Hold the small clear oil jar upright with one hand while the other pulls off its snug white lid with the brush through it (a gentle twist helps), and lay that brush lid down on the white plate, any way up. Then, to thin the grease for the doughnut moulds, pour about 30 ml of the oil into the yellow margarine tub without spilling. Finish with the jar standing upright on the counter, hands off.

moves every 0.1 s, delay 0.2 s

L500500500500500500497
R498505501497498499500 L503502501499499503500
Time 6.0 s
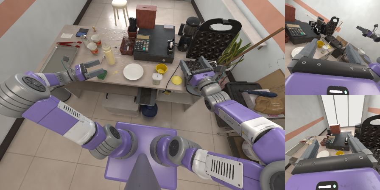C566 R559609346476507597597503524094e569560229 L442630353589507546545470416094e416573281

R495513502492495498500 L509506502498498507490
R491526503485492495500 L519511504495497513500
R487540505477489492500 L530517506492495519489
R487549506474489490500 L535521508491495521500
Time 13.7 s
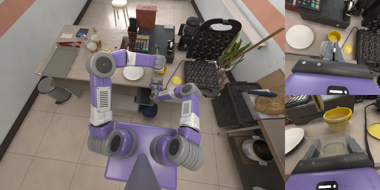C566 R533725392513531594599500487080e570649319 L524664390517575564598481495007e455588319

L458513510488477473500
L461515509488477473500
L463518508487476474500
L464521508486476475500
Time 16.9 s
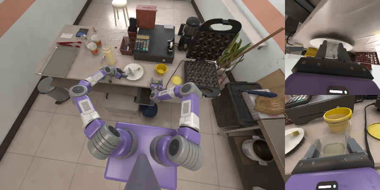C566 R533724392513531594599500487080e570647319 L460724403557573537445500584036e408650315

R503471502 L484476489
R503467502 L482470488
R507469504500499498500 L481464488
R511474506499499495500 L482462488
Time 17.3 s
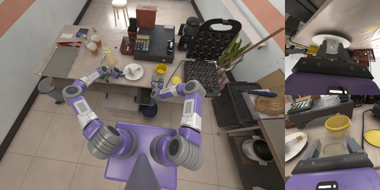C566 R535713393513531594599500487080e574637319 L454716399557573538445500583036e401641310

R518482510499499491500 L485465490
R523488513499499488500 L489469492
R529494516499498484500 L492478495
R532498518499497482500e498492500 L495486497
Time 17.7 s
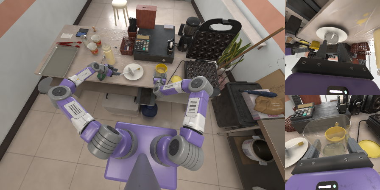C566 R542703397515530594599488488080e576629318 L446698394557573538445500583036e395631304

R534500518499497482500 L498494498
R533500518498498482500
R534499518498498482500
R533499518498497482500
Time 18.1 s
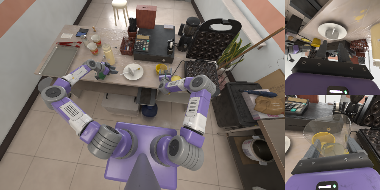C566 R556703405519528594592461493080e576626317 L445695393557573538445500584036e395628302

R529500516499498484500
R524500513499498486500
R517499509499499490500
R511499505499499494500
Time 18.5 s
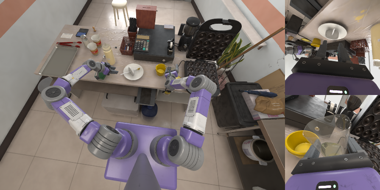C566 R568703411522525594582442496080e576627317 L445695393557573538445500584036e394628302

R505500502
hold
hold
hold
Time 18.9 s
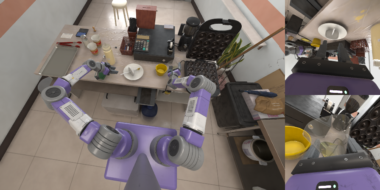C566 R572702413522524595577436498080e576627317 L445695393557573538445500584036e395628302

hold
R499500501500500498500
R499499503500500495500
R498498506500500492500
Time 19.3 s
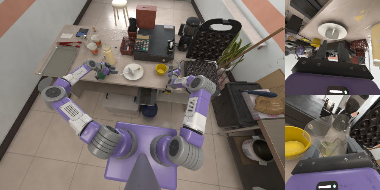C566 R572702413522524594577436498080e576628318 L445695393557573538445500584036e395628302

R497497508500500489500
R496497510500500486500
R495497511499501484500
R495497510499500484500
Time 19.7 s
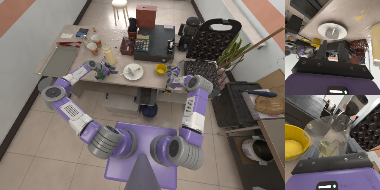C566 R571701417526520595565424498080e571629320 L445695393557573538445500584036e395628302

R495497507499500484500e480505506
R497497504500500484500
R496496503500500485500
R497497502500500486500
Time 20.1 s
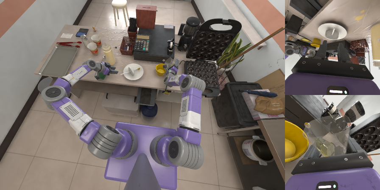C566 R569700420530515594547412499080e562632322 L445695393557573538445500584036e395628302

R496497500500500487500
R496498499499500489500
R498498500499501492500
R499498500500501494500
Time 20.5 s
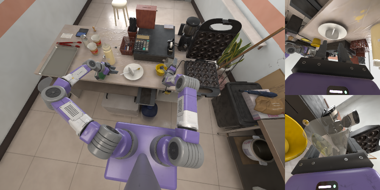C566 R567699420532508594526403499080e558633323 L445695393557573538445500584036e395628302

R499499500500500495500
R499499500500500496500
R499499500500500496500
R499499500500500496500
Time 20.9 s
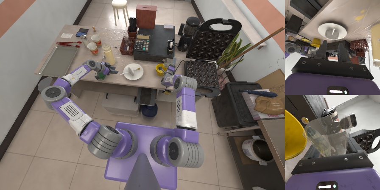C566 R567698421533506594519402500080e557634323 L445695393557573538445500584036e395628302

R499499500500500496500
R499499500500500496500
R499499500500500497500
R499499500500500498500
